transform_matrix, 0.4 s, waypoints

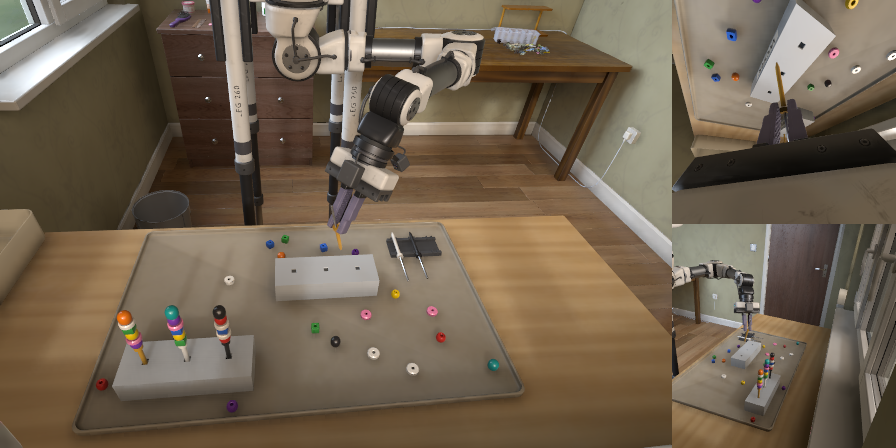R 650 54 927, 26 -38 -89, 74 66 -7, 11. Base. Camera 1180 -34 1366, -76 12 -63, 11 99 5
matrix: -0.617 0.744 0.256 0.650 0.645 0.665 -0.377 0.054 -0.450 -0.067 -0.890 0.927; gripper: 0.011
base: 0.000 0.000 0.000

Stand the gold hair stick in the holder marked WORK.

matrix: -0.379 0.854 0.355 0.658 0.622 0.520 -0.585 -0.012 -0.685 -0.001 -0.729 0.934; gripper: 0.001
